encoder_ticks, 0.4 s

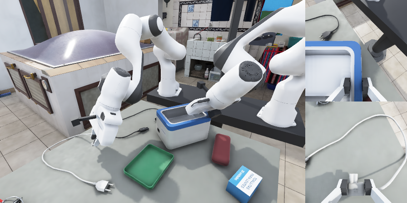R joints -7 47 18 88 -56 31 -107, 825 -268 65, 45 -20 -87, -42 -91 -1, 29. L joints -28 25 58 128 22 46 66, 484 37 119, -35 -49 -80, -81 58 0, 20. Camera 1096 179 475, -74 -49 -46, -55 84 -1
1969,2584,2249,3045,1411,2401,828,29,1730,2338,2705,3500,2293,2566,2802,20

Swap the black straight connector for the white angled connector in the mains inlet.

2014,2571,2244,3017,1490,2542,958,0,1731,2339,2705,3499,2292,2567,2800,0
